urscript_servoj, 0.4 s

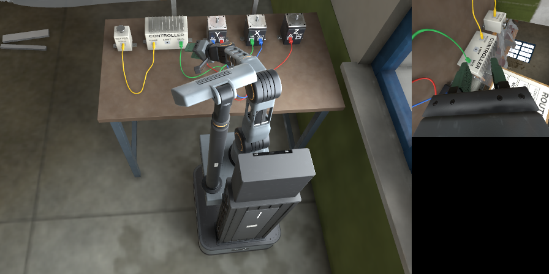R joints -12 -1 127 90 36 -40, 474 203 1009, 52 71 -47, 3 54 84, 40. Torso joints 386. Base. Camera -526 281 2163, 45 -7 -89, -11 -99 3
servoj([-0.2156, -0.0242, 2.2159, 1.5768, 0.6221, -0.6965])
rq_move(146)
set_torso([0.386])
set_base([0.000, 0.000, 0.0000])

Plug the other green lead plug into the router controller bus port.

servoj([-0.2441, -0.0739, 2.2082, 1.4062, 0.5629, -0.5472])
rq_move(89)
set_base([0.000, 0.000, -0.0001])
